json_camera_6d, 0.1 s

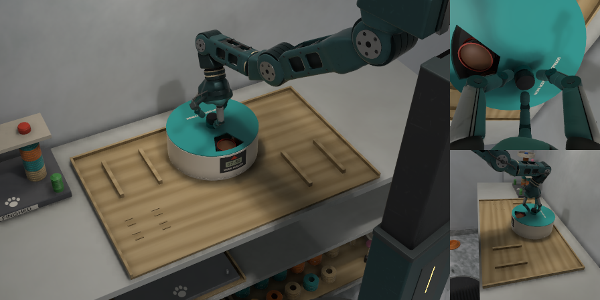R -36 -103 1892, -8 59 80, -33 -77 54, 46, tips 0 -31 153, 27 16 152, -27 15 152. Base. Camera 1333, 0 -74 -67
{"arm": {"position": [-0.036, -0.103, 1.892], "rotation": [-0.939, 0.226, -0.259, -0.334, -0.772, 0.541], "gripper": 0.046, "thumb": [0.000, -0.031, 0.153], "index": [0.027, 0.016, 0.152], "middle": [-0.027, 0.015, 0.152]}, "base": [0.000, 0.000, 0.000]}

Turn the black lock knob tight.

{"arm": {"position": [-0.037, -0.102, 1.892], "rotation": [-0.649, 0.507, -0.567, -0.743, -0.582, 0.330], "gripper": 0.046, "thumb": [0.000, -0.031, 0.153], "index": [0.027, 0.015, 0.152], "middle": [-0.026, 0.015, 0.152]}, "base": [0.000, 0.000, 0.000]}
